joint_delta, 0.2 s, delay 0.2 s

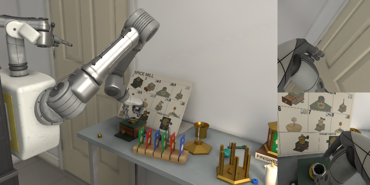R joints 126 43 -127 123 -121 56 -23, 560 -115 101, 20 27 -94, 83 -55 2, 25, tips 14 20 134, 16 77 135, 7 48 69, -11 46 61. L joints -17 126 39 123 -127 79 -9, 577 421 405, 94 -4 -33, -5 -100 -2, 104, tips 9 10 133, 25 -112 135, 7 -113 135, -11 -113 131. Torso joints 634. Base. Camera -516 -1054 690, 73 61 -31, 64 -77 0

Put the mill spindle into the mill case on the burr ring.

R501667498561471515438502t500499500i500504500m500499509r500498509 L498502500500500500502500 T501 B500500500
